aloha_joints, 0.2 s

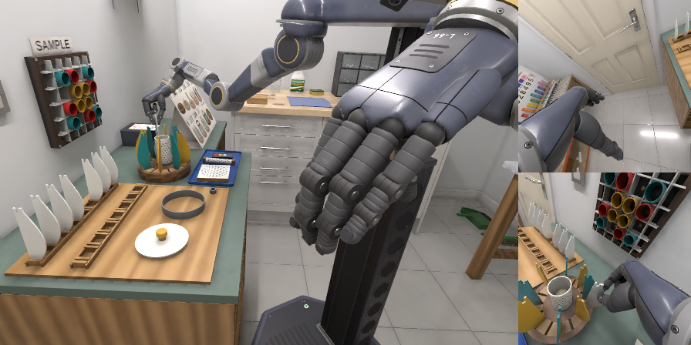R joints 66 61 13 38 34 -99 -56, 398 -641 166, 8 37 -93, 100 -7 6, 0, tips 15 39 124, 17 53 125, 6 45 63, -10 43 56, -22 42 51. L joints 86 80 -49 127 83 -99 33, 361 310 359, 0 0 -100, -100 0 0, 96, tips 15 12 123, 21 -106 124, 4 -106 125, -13 -107 122, -28 -104 102. Torso joints 651. Base. Camera 537 449 485, -43 -79 -44, -89 46 5
[1.506, 1.388, -0.857, 2.215, 1.456, -1.725, 0.572, 1.00, 0.015, 0.012, 0.123, 0.021, -0.106, 0.124, 0.004, -0.106, 0.125, -0.013, -0.107, 0.122, -0.028, -0.104, 0.102, 1.146, 1.061, 0.234, 0.657, 0.595, -1.725, -0.983, 0.00, 0.015, 0.039, 0.124, 0.017, 0.053, 0.125, 0.006, 0.045, 0.063, -0.010, 0.043, 0.056, -0.022, 0.042, 0.051, 0.651, 0.000, 0.000, 0.000]

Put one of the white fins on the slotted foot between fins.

[1.505, 1.389, -0.857, 2.215, 1.456, -1.725, 0.573, 1.00, 0.015, 0.012, 0.123, 0.021, -0.106, 0.124, 0.004, -0.106, 0.125, -0.013, -0.107, 0.122, -0.028, -0.104, 0.102, 1.135, 1.029, 0.236, 0.707, 0.598, -1.738, -0.968, 0.00, 0.017, 0.046, 0.122, 0.018, 0.046, 0.123, 0.006, 0.045, 0.063, -0.011, 0.043, 0.055, -0.022, 0.042, 0.051, 0.651, 0.000, 0.000, 0.000]
